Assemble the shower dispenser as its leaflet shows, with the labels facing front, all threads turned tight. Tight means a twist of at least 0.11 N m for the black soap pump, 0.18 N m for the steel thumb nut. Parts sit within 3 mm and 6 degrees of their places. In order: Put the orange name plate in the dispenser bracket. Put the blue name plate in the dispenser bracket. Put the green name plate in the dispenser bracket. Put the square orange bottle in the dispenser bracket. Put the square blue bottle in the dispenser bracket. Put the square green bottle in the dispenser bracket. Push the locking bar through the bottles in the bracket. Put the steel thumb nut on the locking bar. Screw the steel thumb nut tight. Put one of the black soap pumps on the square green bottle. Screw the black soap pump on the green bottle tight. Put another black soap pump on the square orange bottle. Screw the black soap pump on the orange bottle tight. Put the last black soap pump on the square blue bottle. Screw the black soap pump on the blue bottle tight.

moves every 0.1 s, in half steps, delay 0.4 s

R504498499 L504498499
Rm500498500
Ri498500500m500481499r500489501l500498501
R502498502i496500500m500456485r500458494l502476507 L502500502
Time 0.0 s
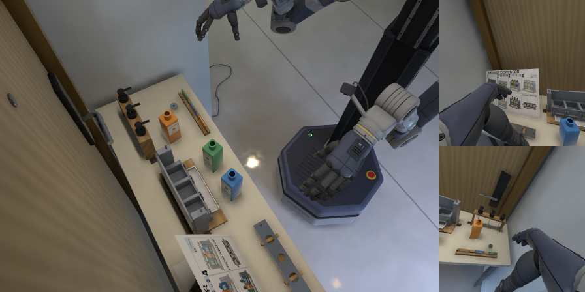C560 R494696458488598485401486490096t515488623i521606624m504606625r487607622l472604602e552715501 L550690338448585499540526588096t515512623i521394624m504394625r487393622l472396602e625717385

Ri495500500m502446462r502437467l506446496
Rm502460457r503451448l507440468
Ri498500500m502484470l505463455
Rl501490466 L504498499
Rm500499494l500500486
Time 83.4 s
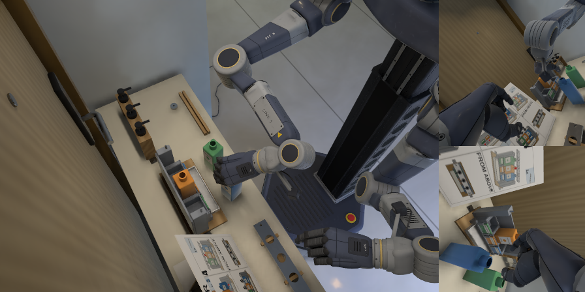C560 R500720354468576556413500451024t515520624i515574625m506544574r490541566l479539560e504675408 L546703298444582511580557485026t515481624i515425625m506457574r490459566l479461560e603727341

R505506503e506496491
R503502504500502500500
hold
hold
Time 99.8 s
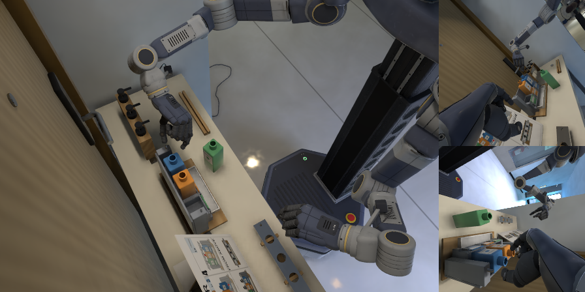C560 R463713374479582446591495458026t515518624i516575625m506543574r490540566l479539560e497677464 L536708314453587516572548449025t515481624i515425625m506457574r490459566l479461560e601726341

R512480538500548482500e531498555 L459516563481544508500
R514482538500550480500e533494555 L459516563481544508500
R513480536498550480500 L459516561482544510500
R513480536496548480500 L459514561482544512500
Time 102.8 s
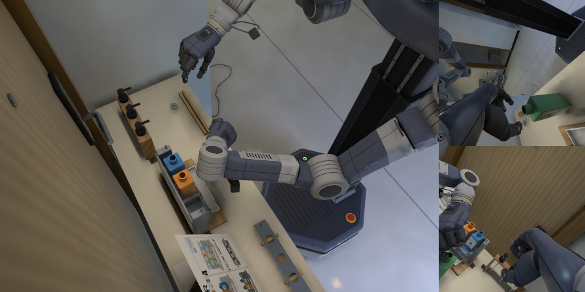C560 R476691413469590470435457437026t515518624i516575625m506543574r490540566l479539560e541671515 L490723381455577546428500430024t515481624i515425625m506457574r490459566l479461560e563704341

L504530501
L504530501
L504526499
L504520499
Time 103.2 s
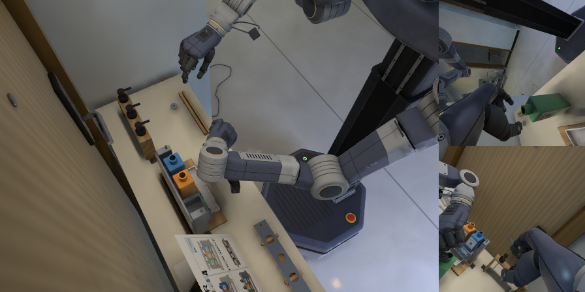C560 R476691413469590470435457437026t515518624i516575625m506543574r490540566l479539560e541671515 L490724381455577546428500430024t515481624i515425625m506457574r490459566l479461560e563705341

L504510499
hold
hold
Lt500496500i500504500
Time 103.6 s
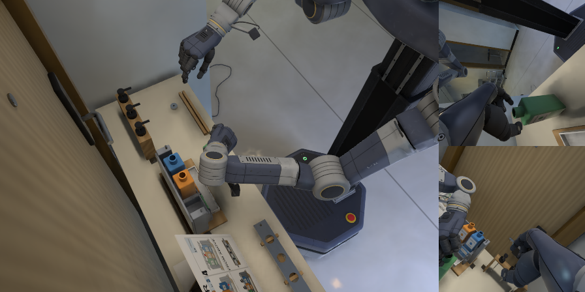C560 R476691413469590470435457437026t515518624i516575625m506543574r490540566l479539560e541671515 L490731381455577546428500430024t515481624i515425625m506457574r490459566l479461560e565707341

Lt500488500i500512500
Li501512500
Lt500489500i501513500
Lt500498499i500504499
Lt501491497i501510496m500500497r500500498l500500498
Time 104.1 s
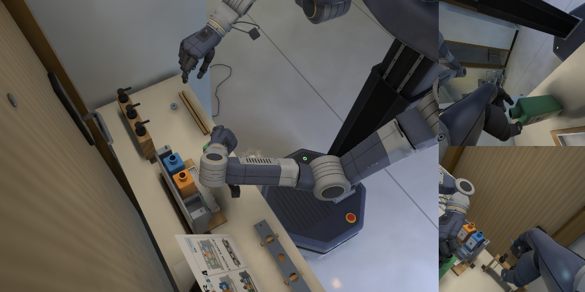C560 R476691413469590470435457437026t515518624i516575625m506543574r490540566l479539560e541671515 L490733381455577546428500430023t515480624i515426625m506457574r490459566l479461560e565707342

Lt502484494i503516494r500500497
Lt502481494i503516494m500500497l501500497
Lt502481494i503517494m500500497r500500497
Li502517494m500500497r500500497l501499497
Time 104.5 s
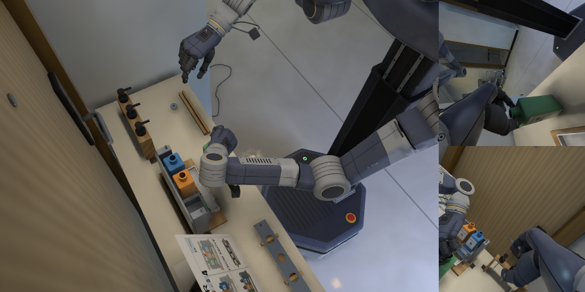C560 R476691413469590470435457437026t515518624i516575625m506543574r490540566l479539560e541671515 L490733381455577546428500430010t515472625i515436626m506457574r490459566l479461560e565707341

Lm500500497r500500497
Lm500500497r500500497l500500498
Lm500500497r500500497l500500498
L502496500
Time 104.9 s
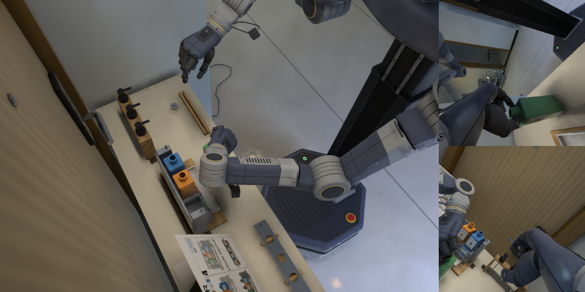C560 R476691413469590470435457437026t515518624i516575625m506543574r490540566l479539560e541671515 L490733381455577546428500430009t515471624i516437625m506456571r490460563l479461557e565707341

L504484499500496500500m500500497r499499498l500499498
L504470499500492500500
L505466497500482500500
L505466497500472498500m500499498r500499499l500499499
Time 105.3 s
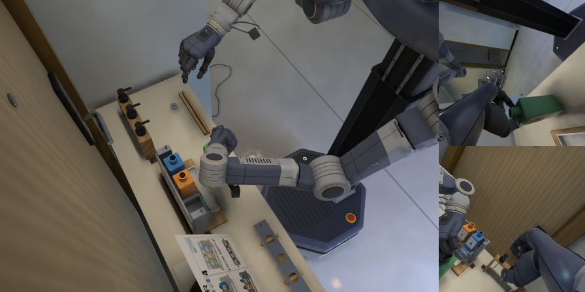C560 R476691413469590470435457437026t515518624i516575625m506543574r490540566l479539560e541671515 L490733381455577546428500430009t515471624i515438625m506456567r491460560l479460554e565707342

L507468495500462498500
L508468490502456498500
L509468486502452500500r500499499
L509468484502450500500
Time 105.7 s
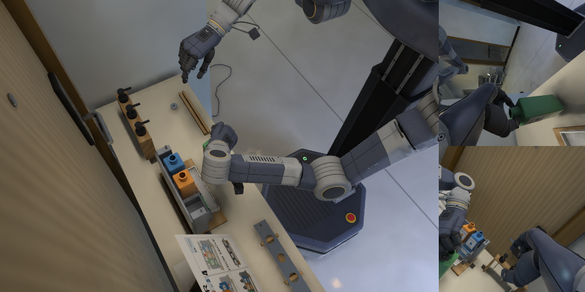C560 R476691413469590470435457437026t515518624i516575625m506543574r490540566l479539560e541671515 L490728381452577543433500425009t515471624i515438625m506456564r490459557l479459552e566708342

L508472480502450498500
L510474478502450498500
L509476476502450500500
L509478474504450499500
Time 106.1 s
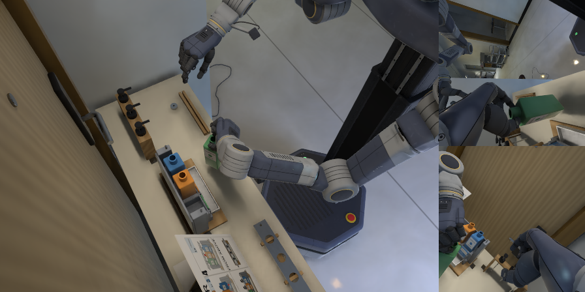C560 R476691413469590470435457437026t515518624i516575625m506543574r490540566l479539560e541671515 L491722379444577528456501410009t515471624i515438625m507455562r490458557l478458551e574714343

L507482472504450497500
L506484470502450500500
L506484470502450500500
L506484470502450500500
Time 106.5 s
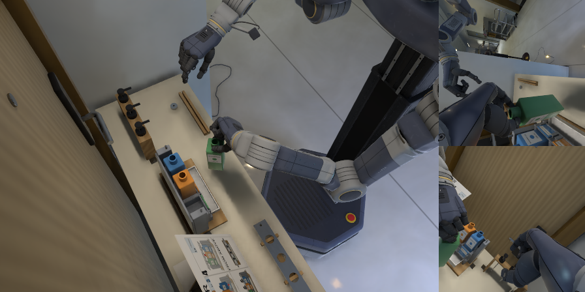C560 R476691413469590470435457437026t515518624i516575625m506543574r490540566l479539560e541671515 L492715373438578503497502400009t515471624i515438625m507455562r490457556l478458551e581719345

L506484470502450500500
L506488468502450500500
L504488467502450500500
L502488467504450501500
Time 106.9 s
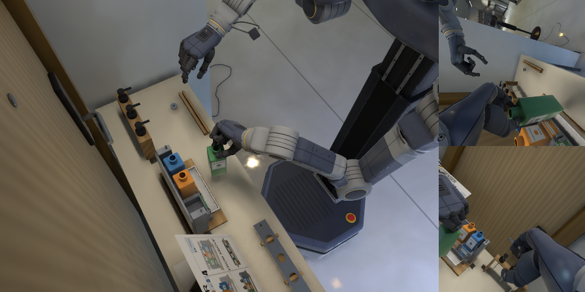C560 R476691413469590470435457437026t515518624i516575625m506543574r490540566l479539560e541671515 L493712365441579482535505406009t515471624i515438625m507455562r490457556l478458551e585722347

L500488467502450502500
L500488467502450502500
L500488467502450502500
L497488466502450502500
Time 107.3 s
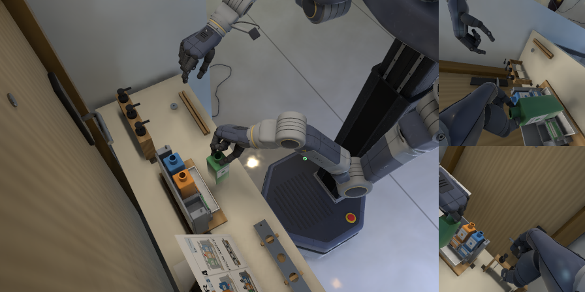C560 R476691413469590470435457437026t515518624i516575625m506543574r490540566l479539560e541671515 L494709358452580463567506426009t515471624i515438625m507455562r490457556l478458551e587723349

L493486467502450502500
L489488465502450502500
L483490467502450502500
L478492472502450502500
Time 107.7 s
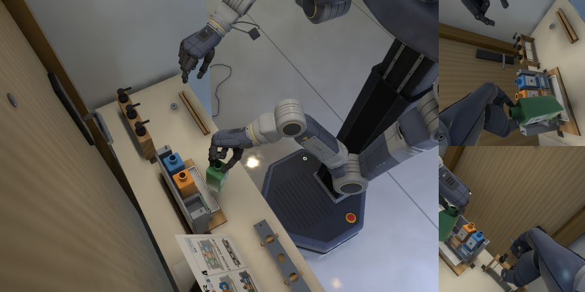C560 R476691413469590470435457437026t515518624i516575625m506543574r490540566l479539560e541671515 L494707351466581452587508452009t515471624i515438625m507455562r490457556l478458551e584722351

L475494478500452502500
L472498483500456502500
L473502487501460504500
L474504491501464504500
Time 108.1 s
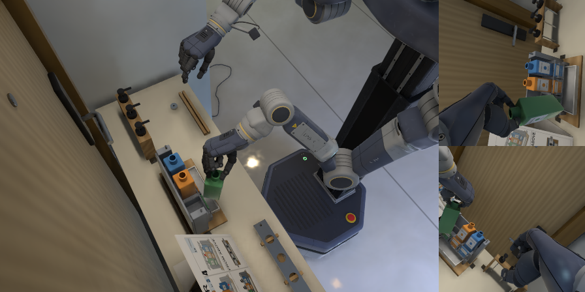C560 R476691413469590470435457437026t515518624i516575625m506543574r490540566l479539560e541671515 L492705343488582444599509493009t515471624i515438625m507455562r490457556l478458551e577718354

L478508492500468502500
L480510492500474502500
L482514491500482502500
L484514491500488502500
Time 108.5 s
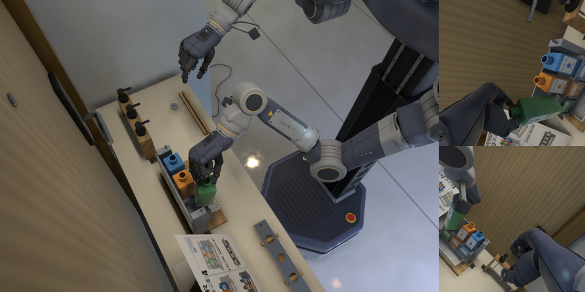C560 R476691413469590470435457437026t515518624i516575625m506543574r490540566l479539560e541671515 L486705339506582444596511527009t515471624i515438625m507455562r490457556l478458551e568711357

L493508493
L500502498500498500500
hold
hold
